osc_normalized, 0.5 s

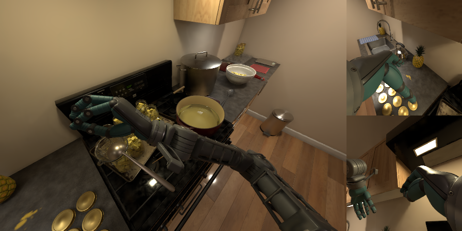R 432 93 434, 7 100 -6, 50 2 87, 0, tips 10 48 120, 20 51 124, 4 68 125, -13 59 122. L 386 323 396, 52 -1 -86, 10 -99 7, 96, tips 15 12 123, 21 -106 124, 4 -106 125, -13 -107 122. Base. Head -21 46. Camera 235 -28 611, 65 -24 -72, -35 -94 0

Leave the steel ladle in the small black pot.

[-0.061, -0.270, -0.237, -0.214, 0.455, -0.004, 0.08, 0.019, -0.016, 0.002, 0.000, 0.001, -0.006, 0.005, 0.004, -0.006, 0.004, 0.027, -0.005, 0.000, 0.000, 0.000, 0.000, 0.000, 0.000, -1.00, 0.000, 0.000, 0.000, 0.000, 0.000, 0.000, 0.000, 0.000, 0.000, 0.000, 0.000, 0.000, 0.000, 0.000, 0.000, 0.000, 0.000]
